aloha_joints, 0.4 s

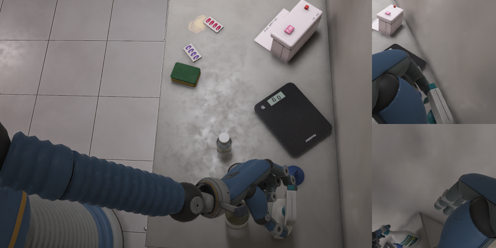R joints 131 45 35 112 60 -4 -37, 712 -95 1262, 0 94 -34, 94 -12 -33, 154, tips 26 -17 196, 37 167 199, 7 168 200, -22 168 194. L joints 129 -10 -11 91 101 17 14, 897 394 1140, 74 -14 -66, 4 -97 25, 65, tips 27 -13 198, 27 -138 200, 11 -69 119, -19 -65 105. Torso joints 390. Camera 804 190 2162, -21 30 -93, 92 37 -9
[2.255, -0.180, -0.196, 1.591, 1.757, 0.293, 0.238, 0.42, 0.027, -0.013, 0.198, 0.027, -0.138, 0.200, 0.011, -0.069, 0.119, -0.019, -0.065, 0.105, 2.293, 0.782, 0.604, 1.946, 1.044, -0.066, -0.650, 1.00, 0.026, -0.017, 0.196, 0.037, 0.167, 0.199, 0.007, 0.168, 0.200, -0.022, 0.168, 0.194, 0.390]

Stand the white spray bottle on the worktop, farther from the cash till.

[2.299, -0.065, -0.160, 1.652, 1.150, 0.253, 0.516, 0.42, 0.027, -0.013, 0.198, 0.026, -0.136, 0.200, 0.011, -0.070, 0.120, -0.019, -0.065, 0.106, 2.287, 0.783, 0.611, 1.946, 1.044, -0.060, -0.653, 1.00, 0.026, -0.017, 0.196, 0.037, 0.167, 0.199, 0.007, 0.168, 0.200, -0.022, 0.168, 0.194, 0.391]
